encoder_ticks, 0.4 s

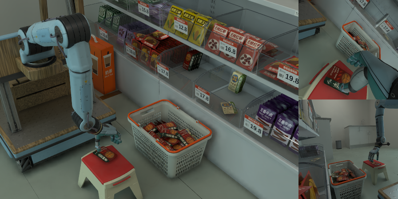R joints 1 61 2 127 -89 -36 -14, 645 58 232, 0 1 -100, -18 98 1, 70, tips 15 4 124, 21 89 126, 4 89 125, -13 90 122, -28 92 108. Torso joints 187. Camera 1766 -550 1290, -67 51 -54, 60 80 1
2055,2743,2066,3494,1038,1642,1892,70,15,4,124,21,89,126,4,89,125,-13,90,122,-28,92,108,187

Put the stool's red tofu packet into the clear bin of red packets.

2058,2804,2067,3457,1067,1645,1849,69,15,4,124,21,89,126,4,89,125,-13,89,122,-27,91,108,187
